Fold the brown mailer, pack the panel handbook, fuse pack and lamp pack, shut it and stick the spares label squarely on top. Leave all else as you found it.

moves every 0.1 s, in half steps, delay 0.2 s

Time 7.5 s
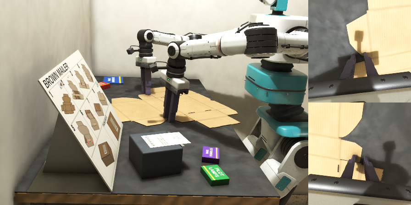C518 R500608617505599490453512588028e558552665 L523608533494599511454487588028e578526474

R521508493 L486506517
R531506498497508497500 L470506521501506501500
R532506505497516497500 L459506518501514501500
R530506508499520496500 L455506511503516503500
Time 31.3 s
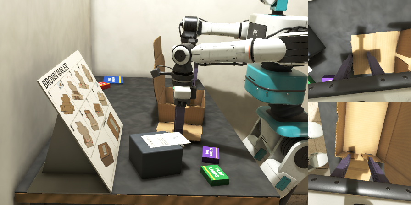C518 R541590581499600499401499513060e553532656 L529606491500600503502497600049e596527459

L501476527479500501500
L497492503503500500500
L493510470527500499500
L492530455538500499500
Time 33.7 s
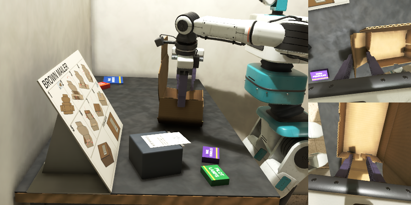C518 R541591582499600499401499513046e553533656 L531583510501598519506481598047e595521461

R497534506501500499500 L506496558500506500500
L506502558e478488521
R497534506 L505508557501502499500
L505514554
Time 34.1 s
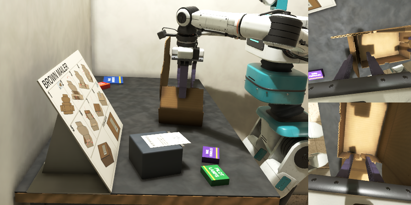C518 R541592582500600499401500513042e553533656 L533580524501599513512487598046e589518466

L503520550
L501526538499500501500
L500528528496500501500
L498532518493500501500
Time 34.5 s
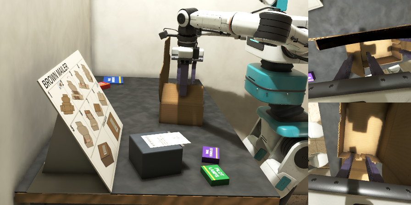C518 R541592582500600499401500513043e553533656 L535582535502599513513487598047e583516471

L497534511493500498500
L497524506496500499500
hold
hold
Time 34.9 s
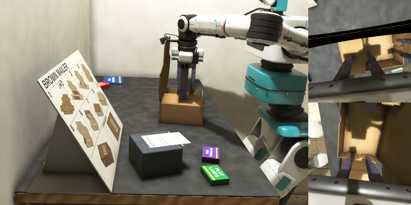C518 R541592582500600499401500513043e553533656 L536588540501600507513493599047e579517475

L496506493499500501482
L495508483493500501473
L493508476492500500500
L493508476492500500468
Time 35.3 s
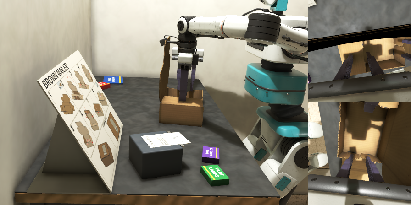C518 R541592582500600499401500513043e553533656 L536588540500600506513494599046e579517475

L495506483
L496504490497500500525
L493504482494500500500
L493502470490500501540
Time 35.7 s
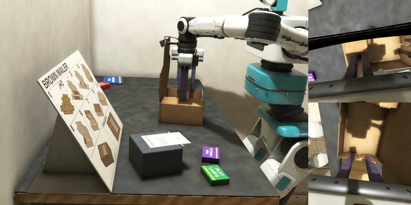C518 R541592582500600499401500513043e553533656 L535589536500600500513500599014e579517475

L493500467490500501540e507488496
L493500470493500501540
L492502474497500500535
L493506479
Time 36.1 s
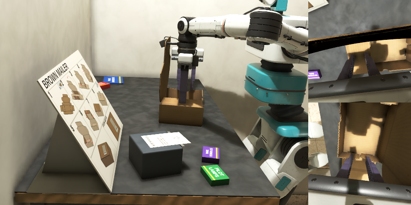C518 R541592582500600499401500513042e553533656 L535589531499600495513505599045e580516475

L496516487
L496526493501498499487
L496538499
L496542504500500500476
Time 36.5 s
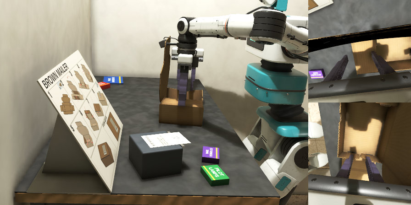C518 R541592582500600499401500513042e553533656 L534589527499600494513506599081e582516473

L498538507
L497538503497500500493
L499540501
L499540499499500499491
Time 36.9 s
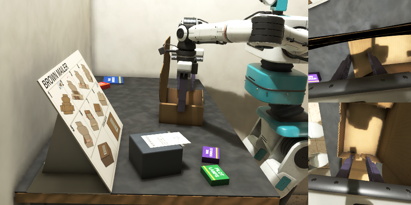C518 R541592582500600499401500513043e553533656 L534596528499600496513504599056e581519472

L499536496
R497532506 L499534499501500499490
R497514506 L496524496500500500488
R497492506 L496518496500500500490
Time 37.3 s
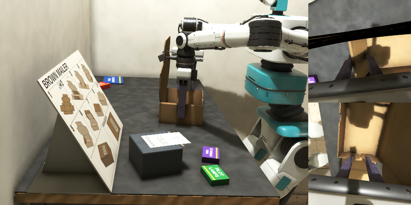C518 R541592582500600499401500513043e553533656 L534602527499600494513506599042e580521473

R497466503 L499512493503500500487
R499446490497500506460e500466494 L500506492504500499490
R507454441481504518460e500470492 L500504492506500500491
R516474390464508532460e498494477 L499504490506500500492
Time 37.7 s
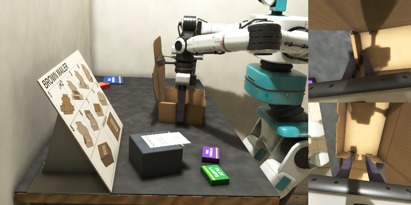C518 R541590582501600500401501513043e553532656 L533605526499600495513505599019e581523472

R519482365456510540500e496506465
R519482359454510542500e496508453 L500504497500500500500
R515492360460506536475e500512431 L500504500500500500497
R509504363467504529500e506518419 Le500500500
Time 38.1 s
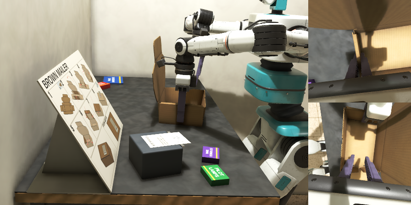C518 R544581562479596479403483520025e553528651 L533605524500600500513500599009e583524469

R498522368478504518500e509524408
R489536382490502507500e514522408
R490530429
R493514476
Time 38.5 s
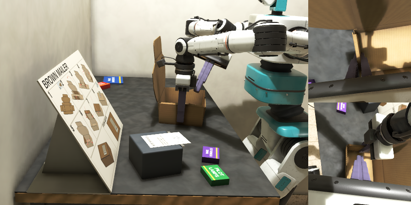C518 R546581533459582459410469529000e554531633 L533605524500600500513500599009e583523469

hold
hold
hold
hold
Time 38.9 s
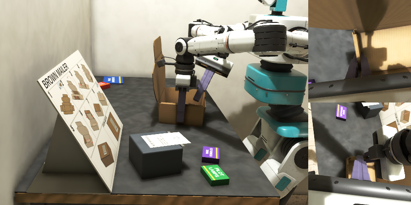C518 R545585524458581459410469530000e556533625 L533605524500600500513500599009e583524469

hold
R500518500
R500536500
R500544500
R499540501 L499504501500500500505
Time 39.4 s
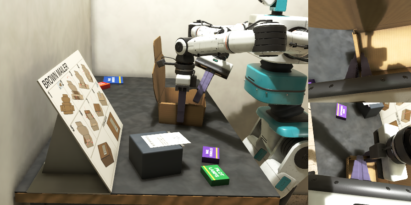C518 R545588524458581459410469530000e555534625 L533605524500600500513500599009e583524469

R499542501
hold
hold
hold
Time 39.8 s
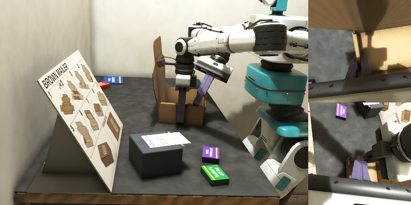C518 R545589524457579456410468531000e555537626 L533605524500600500513500599009e583524469

L499502499
hold
hold
hold
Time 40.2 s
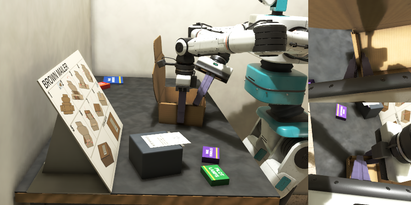C518 R545590523457578455410468531000e555537626 L533606524499600500513500599014e583524469

hold
hold
L496502499
L494504497
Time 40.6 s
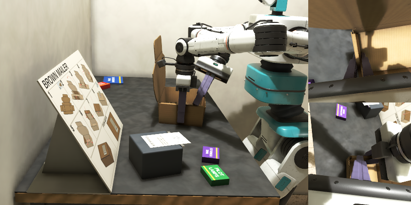C518 R545590524457578456410468531000e555537626 L533606524499600500513500599014e583524469

hold
hold
hold
hold
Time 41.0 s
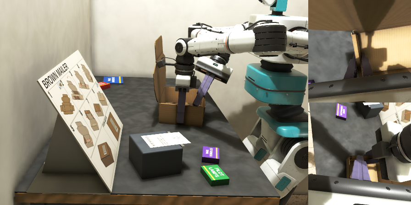C518 R545590523457579456410468531000e555537626 L533606524499600500513500599014e583524469

R499514504 L499502499501500499486
R499490504
R499466501
R497446508
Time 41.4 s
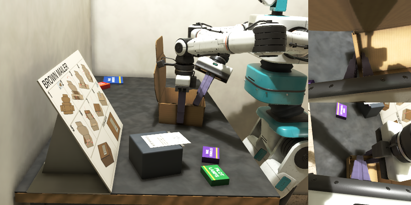C518 R545590524457579456410468530000e555537626 L533606524500600500513500599014e583524469

R489452547
R476468590500504497540e485478585 L500500500500498500500
R467482613500514489540 L506500492500492500500
R464494615502526482540 L513500482500484500500
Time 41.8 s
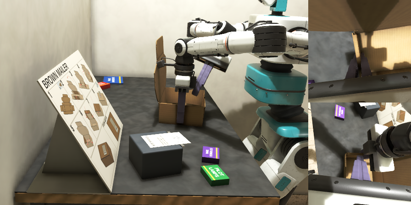C518 R543580531458581458410469530000e554532629 L533606524500600500513500599009e583524469

R454504619505542473540 L520502472500482500500
R459514615505550465521 L519502473500480500500e524492479
R459516615506554460500 L516500476500480500500e522494482
R459516615506554460500 L516500476500478500500
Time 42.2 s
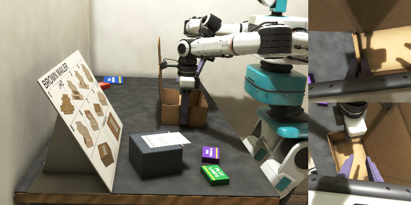C518 R535579555464588468415483550046e553532649 L536606520500600500501500600009e586525467

R460516614505554462500 L519502476500480500500
R461514613505554462500 L517500478500480500500
R463514611506554463500 L516500476500480500500
R464518607506550463500 L514502478500482500500
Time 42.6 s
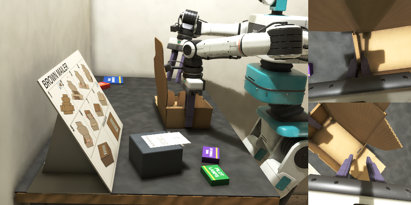C518 R526582580481597483440502580046e554533662 L540606515500600500486500599009e591524463

R473544584505540470500 L510510485500488500500
R481566558503528480500e508526520 L504518496
R490552530503514492500e504516510 L501520499
R494520508
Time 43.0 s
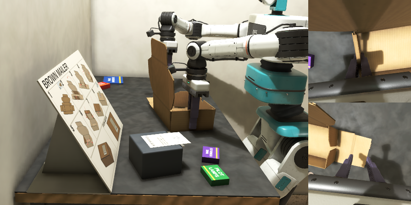C518 R520589601501599489471511595046e557537670 L542606511500600500475500597009e595525460

hold
hold
hold
hold
R497502497
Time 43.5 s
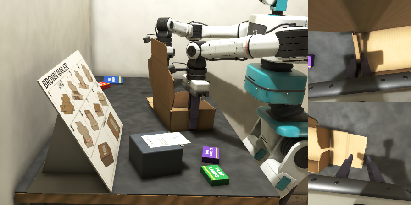C518 R519594603502599490475510596046e557539672 L542606511500600500475500597009e595525460

hold
R497502497
hold
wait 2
R497546500
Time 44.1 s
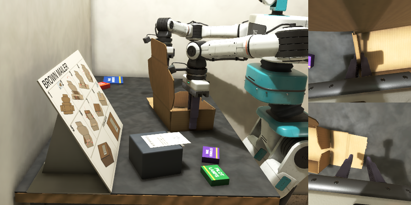C518 R519594603502599490475510596046e557539672 L542606511500600500475500597009e595525460

R496586504
R496580504
R497546500
R500520494
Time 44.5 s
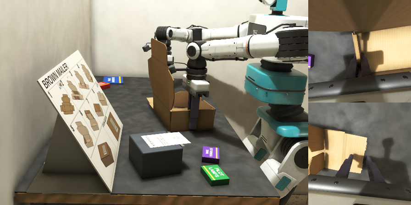C518 R518605603503599490475510596046e558543672 L542606511500600500475500597009e595525460

R500508489
R503506477
R506502466500500500500
R506486469508500503500
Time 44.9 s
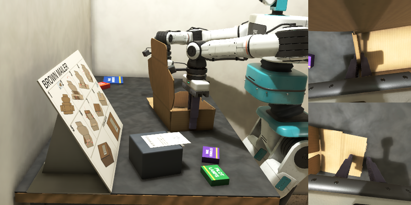C518 R518608603502600491475509596047e558546671 L542606511500600500475500597009e595525460

R503466480518500505500
R505456476523500506500
R506460472525500506500e483456436
R509468469525498506500
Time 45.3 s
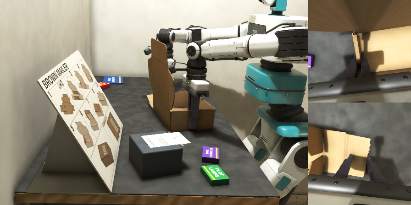C518 R519604600499600503475497597048e556543665 L542606511500600499475501597009e595525460

R506474472520498506500
R499492499497500500500
R491510528473500493500
R489532541462500489500
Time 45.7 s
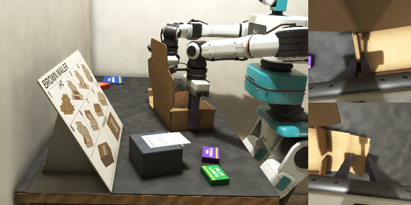C518 R520597596494598520475479595047e553535652 L542606511500600500475500597009e595525460

R491544534463500491500
R494544517466500491500
R496534501469500491500
R502518482476500493500
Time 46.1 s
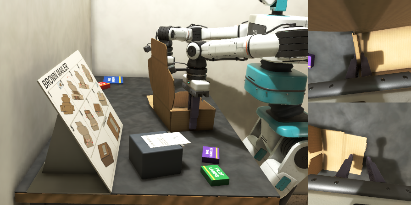C518 R519603603500600497475503597046e556542669 L542606511500600500475500597009e595525460

R506502472485500496500
R506484475486500497500
R503470483486500497500
R503464480489500497500
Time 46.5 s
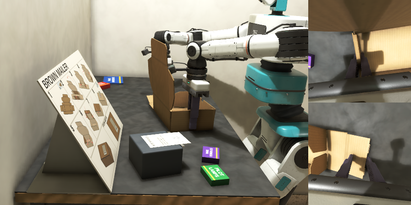C518 R519607600506597478476522594047e560548674 L542606511500600500475500597009e595525460

R506464475492500497500
R508462468493498498500
R509462461
R508460459503500500500e484472469
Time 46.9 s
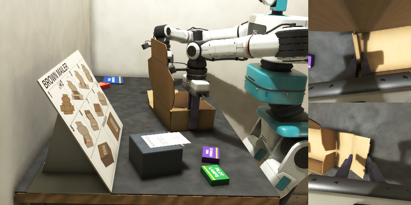C518 R520599597507595471477530593047e560547676 L542606511500600500475500597009e595525460

R509456461507500502500e482464464
R511456459510500502500
R512458455513500502500
R511464451514500503500
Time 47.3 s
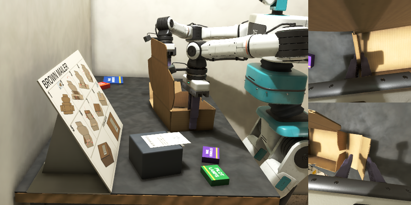C518 R522590589506596473476527593046e557541670 L542606511500600500475500597009e595525460

R512470446514500503500
R512478444511500503500
R512484441508500503500
R512492441
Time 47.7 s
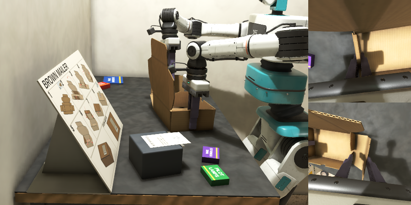C518 R525582579504598483475517595046e553534658 L542606511500600500475500597009e595525460

R512496441
R514502442500500500500
R512506444
R511512445
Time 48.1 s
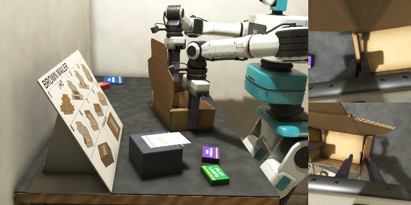C518 R528580567503599486475514596046e553531645 L542606511500600500475500597009e595525460

R509518452500500500500e505496462
R506526463503500500500e505498465
R506528472504500501500
R503532480507500502500
